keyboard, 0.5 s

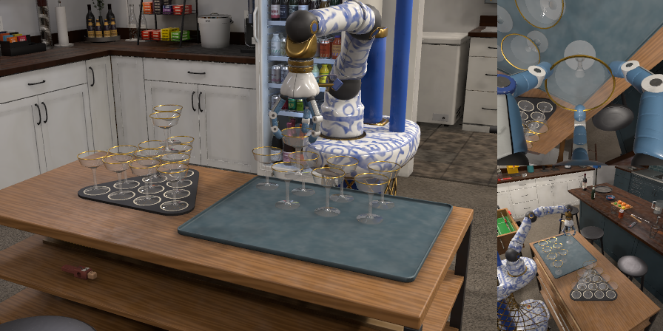R 114 385 1435, -2 100 1, -40 0 -92, 76, tips 0 -45 146, 40 23 146, -41 23 146. Base. Camera 633, -1 31 95, 100 2 0

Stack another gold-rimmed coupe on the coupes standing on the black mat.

> x14 B 0 -129 0.1
